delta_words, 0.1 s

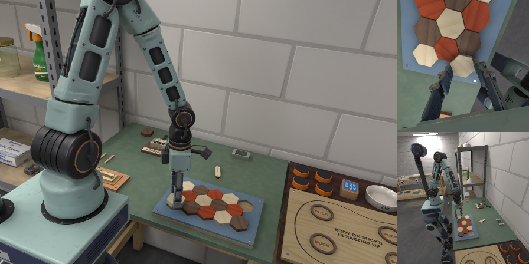R -22 609 716, -1 100 -1, 17 -1 -99, 51. Base. Camera 657, 4 47 88, 100 -8 0

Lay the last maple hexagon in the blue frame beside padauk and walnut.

R down 5 tipaway 0 close 8 B500500500
